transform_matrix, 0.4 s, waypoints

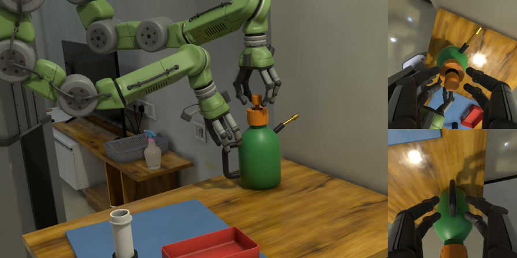R 514 9 145, 30 17 -94, -49 87 0, 48, tips 18 -32 146, 18 32 146, -18 32 146, -18 -32 146. L 598 56 250, 0 0 -100, 87 -50 0, 48, tips 18 33 146, 18 -31 146, -18 -31 146, -18 31 146. Base. Camera 692 -1362 580, -19 94 -27, 98 17 -8
right matrix: -0.822 -0.486 0.296 0.514 -0.456 0.874 0.168 0.009 -0.340 0.003 -0.940 0.145; gripper: 0.048; thumb: 0.018 -0.032 0.146; index: 0.018 0.032 0.146; middle: -0.018 0.032 0.146; ring: -0.018 -0.032 0.146
left matrix: 0.500 0.866 -0.002 0.598 0.866 -0.500 0.003 0.056 0.002 -0.003 -1.000 0.250; gripper: 0.048; thumb: 0.018 0.033 0.146; index: 0.018 -0.031 0.146; middle: -0.018 -0.031 0.146; ring: -0.018 0.031 0.146
base: 0.000 0.000 0.000

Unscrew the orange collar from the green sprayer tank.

right matrix: -0.821 -0.487 0.298 0.518 -0.457 0.874 0.168 0.012 -0.342 0.002 -0.940 0.131; gripper: 0.033; thumb: 0.018 -0.024 0.146; index: 0.018 0.024 0.146; middle: -0.018 0.024 0.146; ring: -0.018 -0.024 0.146
left matrix: 0.500 0.866 0.001 0.597 0.866 -0.500 0.003 0.056 0.003 -0.001 -1.000 0.211; gripper: 0.056; thumb: 0.018 0.036 0.147; index: 0.018 -0.036 0.147; middle: -0.018 -0.036 0.147; ring: -0.018 0.036 0.147
